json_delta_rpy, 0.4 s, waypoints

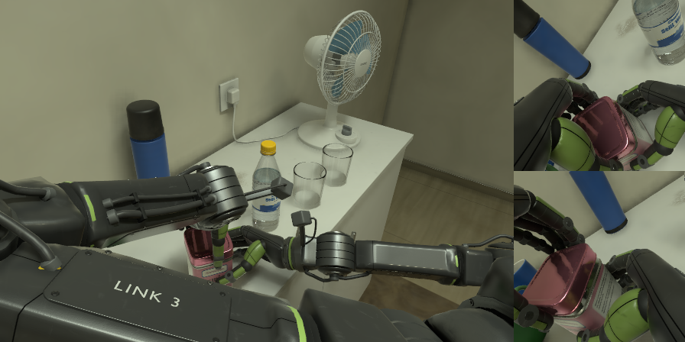R 431 341 52, -20 90 -38, 98 22 0, 68, tips 14 5 125, 21 87 126, 4 88 125, -13 88 122, -28 87 109. L 424 348 112, 6 2 -100, -97 -22 -6, 76, tips 15 -2 125, 21 -93 126, 4 -93 125, -12 -92 121, -28 -91 108. Camera -72 346 585, 83 -13 -55, -15 -99 2

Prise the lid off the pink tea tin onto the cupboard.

{"right": {"position": {"x": 1.3, "y": -0.6, "z": -1.0}, "rotation": {"roll": -0.1, "pitch": 0.4, "yaw": -0.1}, "grip": 0.55, "thumb": {"thumb_x": 4.1, "thumb_y": 33.0, "thumb_z": -4.0}, "index": {"index_x": -0.8, "index_y": -16.2, "index_z": -0.8}, "middle": {"middle_x": 0.0, "middle_y": -7.1, "middle_z": -0.4}, "ring": {"ring_x": 0.2, "ring_y": -3.8, "ring_z": 0.0}, "little": {"little_x": 0.0, "little_y": -0.2, "little_z": 0.0}}, "left": {"position": {"x": 0.5, "y": 0.8, "z": 5.2}, "rotation": {"roll": -0.9, "pitch": 4.4, "yaw": 0.0}, "grip": 0.64, "thumb": {"thumb_x": 1.0, "thumb_y": -30.0, "thumb_z": -2.0}, "index": {"index_x": -1.1, "index_y": 18.8, "index_z": -0.7}, "middle": {"middle_x": -0.4, "middle_y": 8.7, "middle_z": -1.0}, "ring": {"ring_x": -0.2, "ring_y": 6.0, "ring_z": 0.3}, "little": {"little_x": -0.1, "little_y": -0.6, "little_z": 0.1}}}
